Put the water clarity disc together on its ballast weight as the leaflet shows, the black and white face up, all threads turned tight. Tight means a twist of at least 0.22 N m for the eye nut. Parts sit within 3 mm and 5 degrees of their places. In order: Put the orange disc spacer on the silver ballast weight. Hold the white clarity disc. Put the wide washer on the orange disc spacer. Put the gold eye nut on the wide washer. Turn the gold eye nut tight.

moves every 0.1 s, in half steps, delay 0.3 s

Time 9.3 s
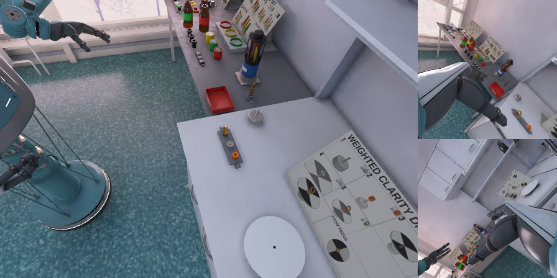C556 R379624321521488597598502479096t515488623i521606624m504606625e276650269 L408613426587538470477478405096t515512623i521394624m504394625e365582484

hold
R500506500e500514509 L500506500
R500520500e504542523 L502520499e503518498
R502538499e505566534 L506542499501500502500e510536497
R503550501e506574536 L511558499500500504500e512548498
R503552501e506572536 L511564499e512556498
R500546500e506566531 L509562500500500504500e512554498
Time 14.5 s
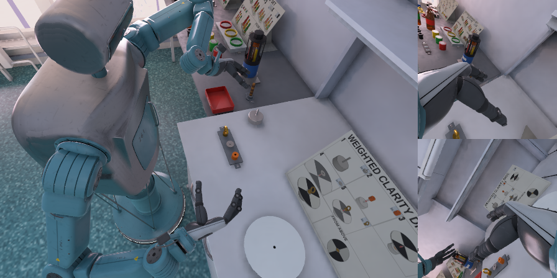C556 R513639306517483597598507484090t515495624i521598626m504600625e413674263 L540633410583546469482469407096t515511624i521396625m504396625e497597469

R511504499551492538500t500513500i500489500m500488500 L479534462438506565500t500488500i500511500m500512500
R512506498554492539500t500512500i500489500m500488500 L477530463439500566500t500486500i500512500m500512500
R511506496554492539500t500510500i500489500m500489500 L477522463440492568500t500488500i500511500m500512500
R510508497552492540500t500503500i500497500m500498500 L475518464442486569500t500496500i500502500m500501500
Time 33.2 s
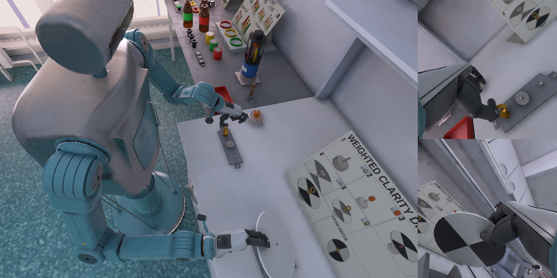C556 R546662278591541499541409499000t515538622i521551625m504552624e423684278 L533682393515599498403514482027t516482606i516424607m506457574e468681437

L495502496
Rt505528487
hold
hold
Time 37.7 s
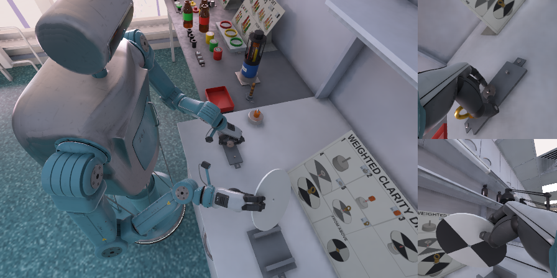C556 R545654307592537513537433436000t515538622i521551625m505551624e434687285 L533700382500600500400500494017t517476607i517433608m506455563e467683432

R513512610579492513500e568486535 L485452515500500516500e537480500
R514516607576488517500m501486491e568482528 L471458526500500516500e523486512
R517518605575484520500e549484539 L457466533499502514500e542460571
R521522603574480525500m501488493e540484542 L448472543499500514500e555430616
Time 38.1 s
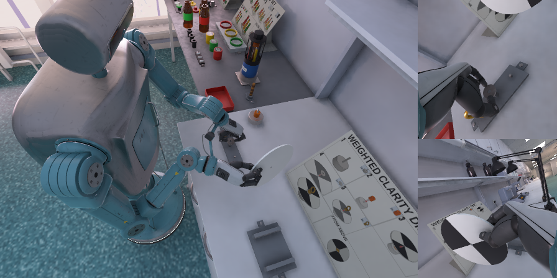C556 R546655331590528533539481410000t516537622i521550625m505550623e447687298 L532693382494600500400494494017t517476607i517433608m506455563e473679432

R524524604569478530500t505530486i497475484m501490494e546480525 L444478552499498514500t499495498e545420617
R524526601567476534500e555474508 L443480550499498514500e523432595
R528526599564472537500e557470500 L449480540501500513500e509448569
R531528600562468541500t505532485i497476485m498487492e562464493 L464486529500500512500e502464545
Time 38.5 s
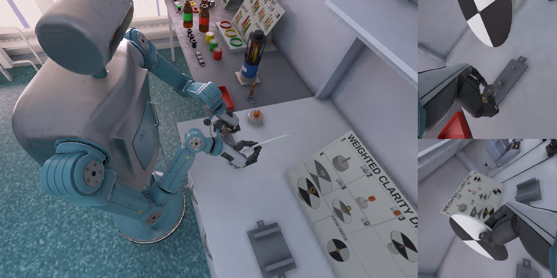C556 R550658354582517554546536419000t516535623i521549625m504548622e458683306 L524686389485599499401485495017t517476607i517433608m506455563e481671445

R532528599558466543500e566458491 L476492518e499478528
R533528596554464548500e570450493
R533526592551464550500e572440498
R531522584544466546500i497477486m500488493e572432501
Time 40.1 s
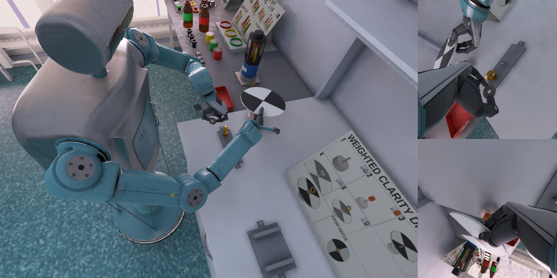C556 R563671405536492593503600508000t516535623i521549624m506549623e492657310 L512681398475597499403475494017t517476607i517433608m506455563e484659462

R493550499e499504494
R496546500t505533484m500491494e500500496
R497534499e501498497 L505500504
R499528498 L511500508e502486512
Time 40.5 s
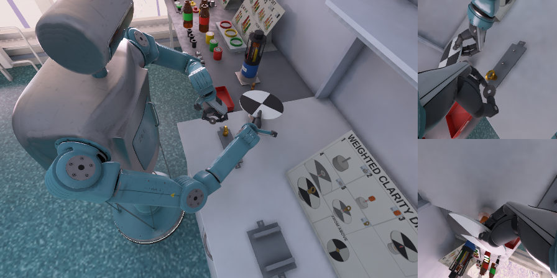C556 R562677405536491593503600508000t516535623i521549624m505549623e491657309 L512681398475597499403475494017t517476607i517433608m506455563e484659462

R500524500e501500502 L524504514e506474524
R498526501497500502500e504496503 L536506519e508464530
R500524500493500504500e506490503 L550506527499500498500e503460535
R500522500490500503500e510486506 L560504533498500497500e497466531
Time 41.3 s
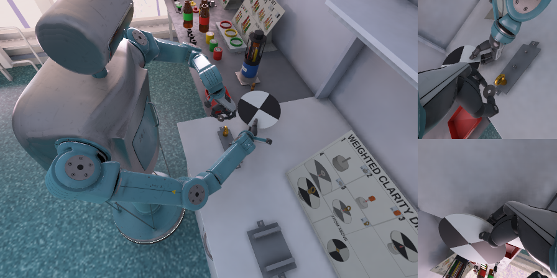C556 R561690405536495593502600505000t516536623i521549624m505550623e492656309 L523683404476597499403476495017t517476607i517433608m506455563e485650470

Rt505531485m501491495 L575498543497494483500e488498511
L575500543497496483500e491502508
L575500543496496481500
Rm499489494 L575500545495494482500
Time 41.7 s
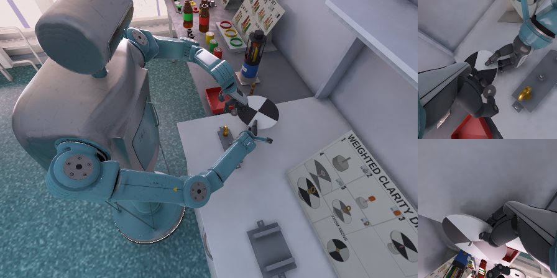C556 R562691405536499593500600501000t516536623i521549624m504549623e494654310 L539683413486599496401485492017t517476607i517433608m506455563e483647474

R500500500 L568498540496494484500
Rm498488493 L561500535498496488500
Ri497476485m497487492 L546500525499498489500
L529500516500498491500
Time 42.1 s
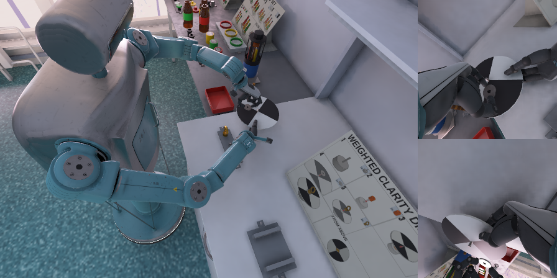C556 R562691405536499593500600501000t516536623i521549624m507550623e494654310 L555683422498600493401497488017t516476607i517433608m506455563e482647475

Rm499489493 L514500508
Rm500490494
hold
Rm501493496
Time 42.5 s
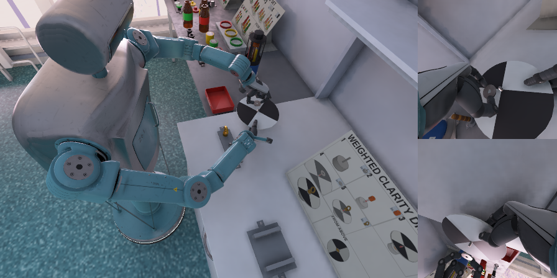C556 R561691405536499593500600501000t516535623i521549624m505549623e494654310 L565683428505600491401504486017t516476607i517433608m506455563e482647475

Rm502495497
L499500498498500501500
Rm502492496 L501502493497500502500
L503506485495500503500
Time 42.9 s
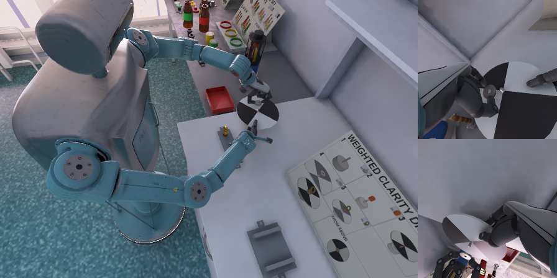C556 R561691405536499593500600501000t515535623i521549624m502549623e494654310 L566683428506599491401505486017t516476607i517433608m506455563e482647475

L505512476491500505500
Rm501491495 L504516475490500506500
L504518482494500506500
L502520487497500502500
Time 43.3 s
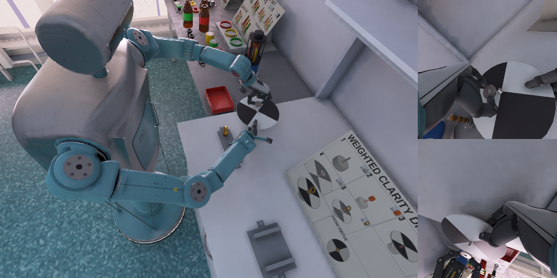C556 R561691405536499593500600501000t515536623i521549624m504550624e494654310 L566683426505599489401503486017t516476607i517433608m506455563e483648474

Rm500489494 L502520495498500501500t499495497
L499518498t499497498i501505498
Rm501491495 L500512500t500499500i500501500
Rm503495497 L500508500t500501500i500499500
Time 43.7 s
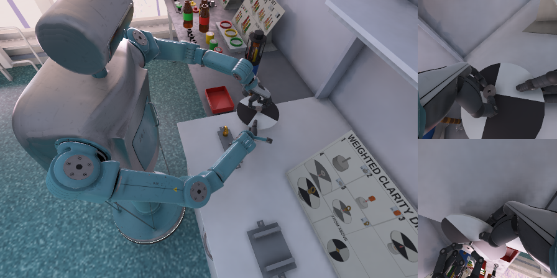C556 R561691405536499593500600501000t516536623i521549624m506550624e494654310 L566687422501599484401499486017t516476607i517433608m506455563e484650471

Lt500502500i499498500
Rm500491495 Lt500503500i500497500
Lt500506500i499493500m500501505
Li499493499m500502507
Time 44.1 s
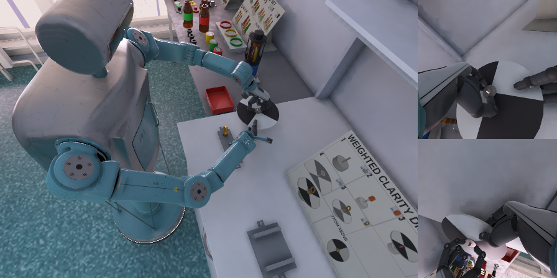C556 R561691405536499593500600501000t516536623i521549624m504550624e494654310 L566690422501599484401499486017t516476607i517432608m506455563e484651471

Rm502493497 L500494500m500502508
L500482500m500500506
L501464502t500501499m500499504
Rm502492496 L501456502m500499503
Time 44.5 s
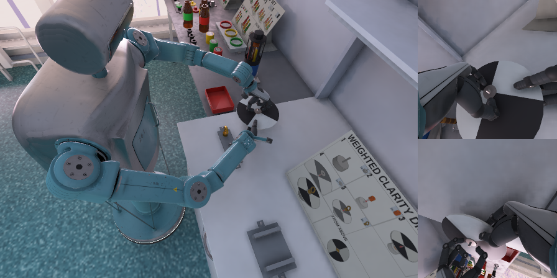C556 R561691405536499593500600501000t515536623i521549624m502549623e494654310 L566690422501599484401499486025t516481607i516426608m506456567e484651471

L500458500
L500470500
Rm501491494
L502496499
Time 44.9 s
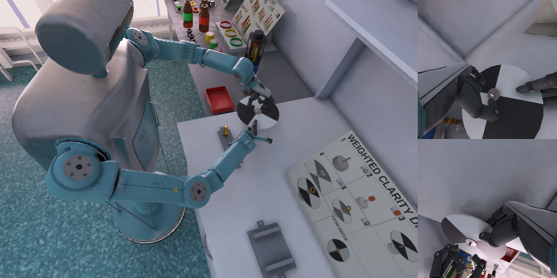C556 R561691405536499593500600501000t515536623i521549624m504550624e494654310 L566684422501599484401499486028t516483606i516424607m506456573e485649471

Rm500490494
Rm498489493
Rm497488493
Lt500501502i500498504m500500502
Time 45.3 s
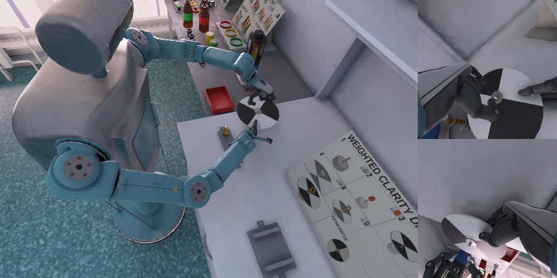C556 R561691405536499593500600501000t516536623i521549624m507550623e494654310 L566680422501599484401499486028t516483606i516424607m506456574e486648471

Rm499491495 Lt502507511i500490513m499498517
Lt501517517i502479517m498480540
Rt505532484m501493496 Lt497525513i503479511m498456544
Rm503495498 Lt500521505i505484503m499446531
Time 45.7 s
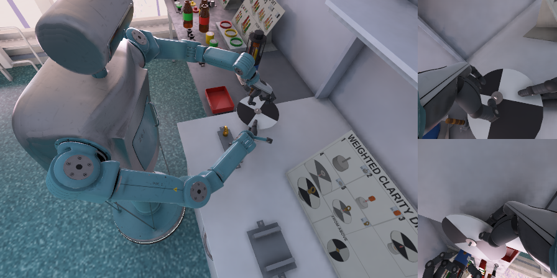C556 R561691405536499593500600501000t516535623i521549624m505549623e494654310 L567680422501599484401499486028t516483607i516423609m506456575e486647471

Lt500512500m500463512
Rm502493496 Lt500505499i502497499m500479501
Rt505531485m501490495 Lm500489499
Lt499501500
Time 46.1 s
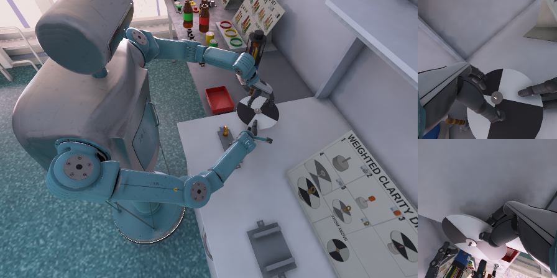C556 R561691405536499593500600501000t515536623i521549624m503550624e494654310 L567680422501599484401499486085t516507624i519398625m504417624e486648471

Rm499490494 Lm500497500
Rm498489493
Rm499490494
Rm502493497 L495500498
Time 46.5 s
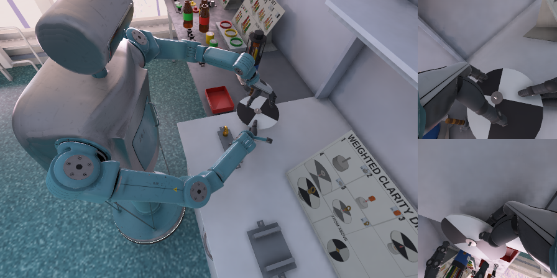C556 R561691405536499593500600501000t516536623i521549624m507550624e494654310 L567680422501599484401499486096t516512623i521398625m504394625e486648471

L485500494t500498501i501499500m500502500
Rm503494497 L473498488t500493502i501504500m500508500
Rm500491495 L460498481t500488501i500509500m500512500e487498514
Rm500490494 L450496475t500488501i500510500m500512500
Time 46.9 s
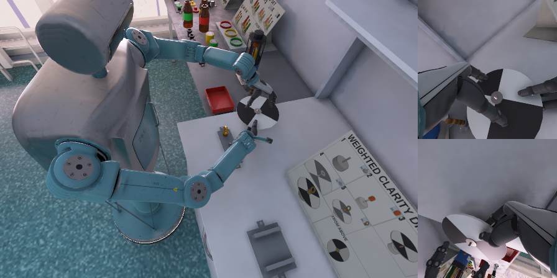C556 R562691405536499593500600501000t515536623i521549624m502549624e494654310 L566680422501599484401499486096t515512623i521399626m504393625e486648471

L441498473t500490500i500509500m500512500
Rm501492495 L436498472501498502500t500491500i500509500m500512500
Rm499489494 L436500472503496501500t500490500i500509500m500512500
L437502469505494502500t500491500i500509500m500512500
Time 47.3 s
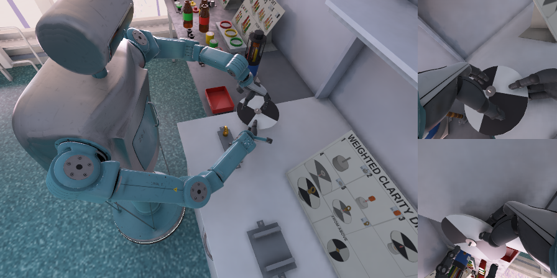C556 R561691405536499593500600501000t515536623i521549624m504550624e494654309 L558679418501599484401499486079t515501625i521408626m504405625e483648474

Rm501492496 L437506469508490502500t500491500i500510500m500512500
Rm503495498 L436510467511486503500t500491500i500511500m500505500
Rm502494497 L436510467514486504500t500491500i500507500m500505500
Rm500491495 L442510470514486504500t500500499i500504499
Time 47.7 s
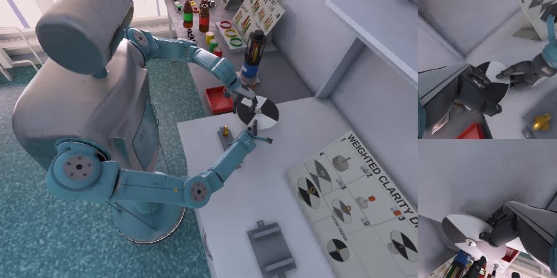C556 R561691405536499593500600501000t515536623i521549624m502549624e494654310 L545679412502599486401500483055t515489625i521419626m504420626e481650474

L450510475512486505500t500496499i500505499m500505499
L462508482509490504500t500496500i500501500m500501500
L476504486505494502500t500496500i500502500m500501500
Rm502492496 L487502493t499500500i500498500m500499500
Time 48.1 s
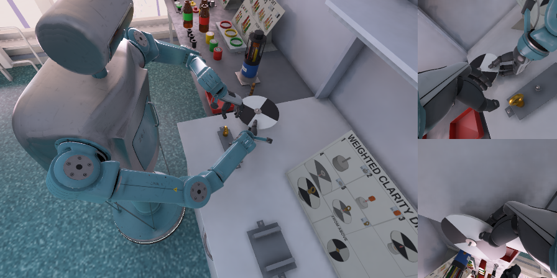C556 R561691405536499593500600501000t515536623i521549624m504550624e494654310 L532681406501600495404500473037t515480625i521429626m504428626e483655467

L496500497503500501500t500499500
hold
Rt504531485m500490494 Lt500499500
hold
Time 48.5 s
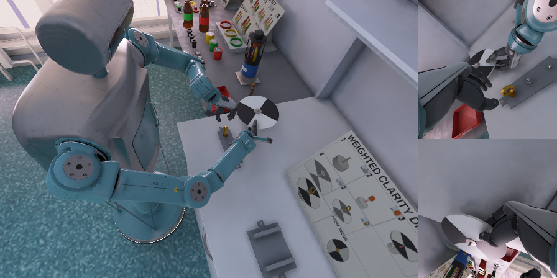C556 R561691405536499593500600501000t515536623i521549624m504550624e494654310 L526682403500600499405500468032t515477624i521431625m504430625e485658462

L502504499
L503512494e500498500
L505524488500502500500e499502498
L507536480500506500500
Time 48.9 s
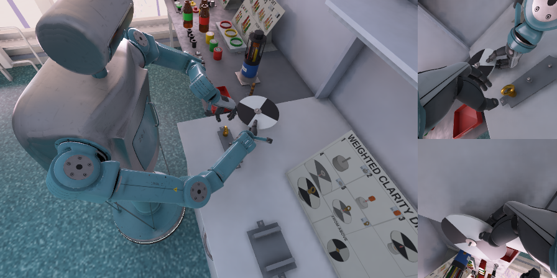C556 R561691405536499593500600501000t516536623i521549624m506550624e494654310 L526682403500600500405500468032t515477624i521430625m504429625e485658462

L509546475
L511548475500504500500
L508544482
L506538485
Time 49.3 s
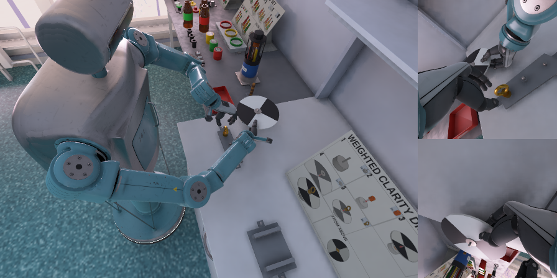C556 R561691405536499593500600501000t516536623i521549624m506550624e494654310 L527688400500600500404500471032t515477624i521430625m504429625e485659461

L503530489t500495500i500504500m500504500
L502520495i500505500m500505500
L501512497t500495500i500505500
Lt500495500i500505500m500505500
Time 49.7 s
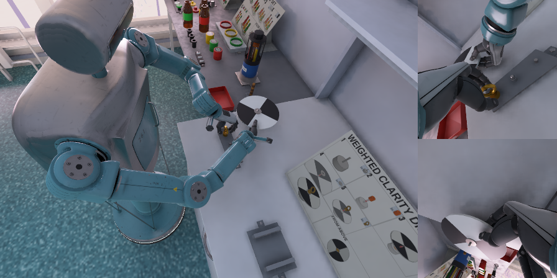C556 R561691405536499593500600501000t516536623i521549624m506550624e494654310 L528697396500600500404500472032t515477624i521430625m504429625e484662458

Li500505500m500505500
Lt500498500i500505500m500505500
L503502501i500501500m500501500
Lt501492498i500504498m500501499
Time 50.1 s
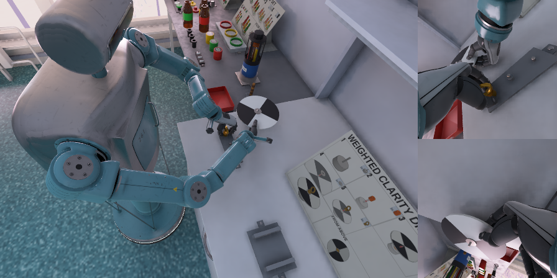C556 R561691405536499593500600501000t516536623i521549624m506550624e494654310 L529699396500600500404500472020t515471625i521436626m504436625e483663457

Lt501485495i499508497m500503498
Lt502479493i499512496m500505498
L501498502t502481494
L501494502
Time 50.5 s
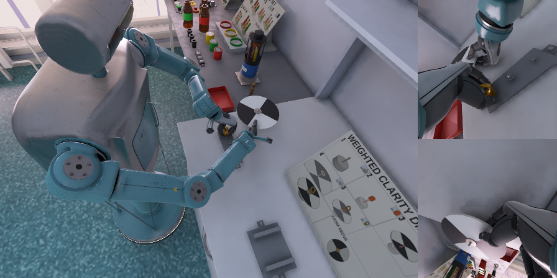C556 R561691405536499593500600501000t516536623i521549624m506550624e494654310 L529699396500600500404500472018t515471625i521438625m504438625e483663457

Rt505532484m499489493 L503484501
L504466503
Rm500491494 L508452507
Rm501493496 L516440512500498500500e524474505
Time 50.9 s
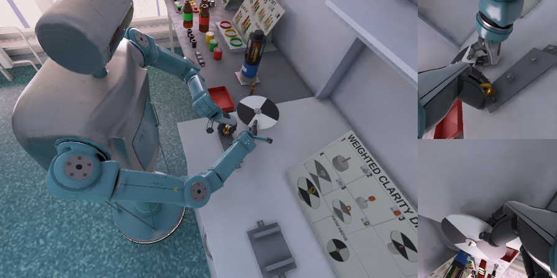C556 R561691405536499593500600501000t516536623i521549624m506550624e494654310 L529698396500600500404500472016t515469624i521438625m504438625e483663457

L525438520500490500500e527470503
Rm499489494 L540446535500480500500
Rm500491495 L553462546500470500500
Rm501493496 L566478557500460500500
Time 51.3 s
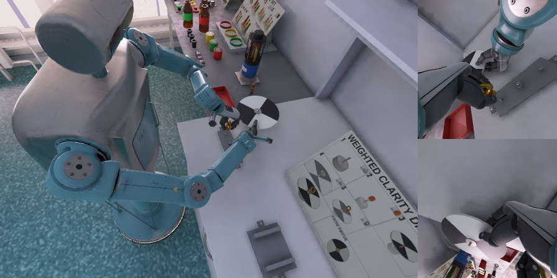C556 R561691405536499593500600501000t516536623i521549624m506550624e494654310 L531688398500600500404500470016t515469624i521438625m504438625e486660458

Rm502494497 L575488564500454500500
Rm501492496 L578494566500450500500
L576496563500452500500e524478486
L569496558502456499500e526476485
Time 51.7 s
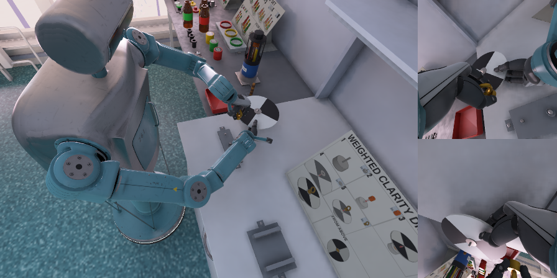C556 R561691405536499593500600501000t516536623i521549624m504550624e494654310 L543681408500600500414499448016t515469624i521438625m504438625e491656458

L557496548502462499500
L539498533501474497500
L524498519501486497500
L511498508
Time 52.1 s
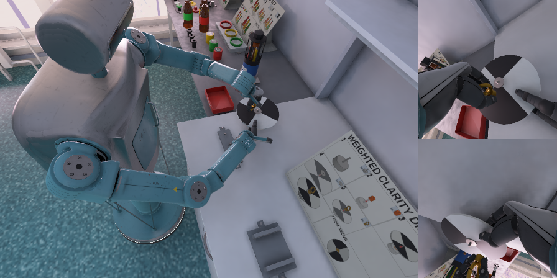C556 R561691405536499593500600501000t516536623i521549624m504550624e494654310 L558680421499600500436499423016t515469624i521438625m504438625e495651455

L504498503500498500500
hold
hold
L500500500502500499500
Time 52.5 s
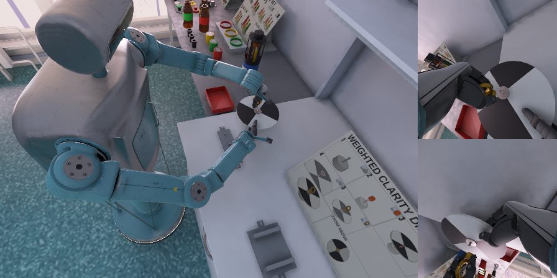C556 R561691405536499593500600501000t516536623i521549624m504550624e494654310 L563680424500600500444500417016t515469624i521438625m504438625e498650453

L501502497
L506504494502500499500
L509504492
L509504492502500499500
L508504493
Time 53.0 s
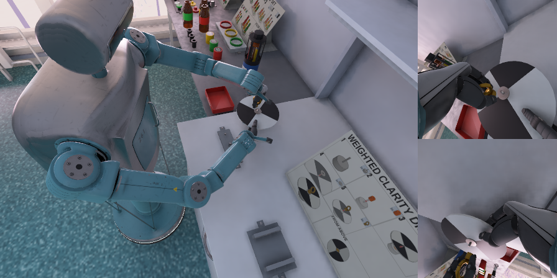C556 R561691405536499593500600501000t516536623i521549624m504550624e494654310 L563680424500600500444500417016t515469624i521438625m504438625e498650452

L508504493502500499500
L509502492502500499500
L509502492502500499500
L509504495502500499500
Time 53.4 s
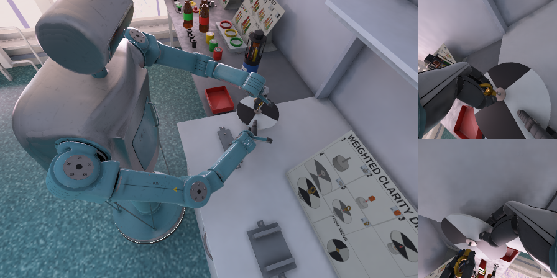C556 R561691405536499593500600501000t516536623i521549624m504550624e494654310 L565681423500600501444501417016t515469624i521438625m504438625e499650450

L505506497
L502506499
L500510500
L500510500
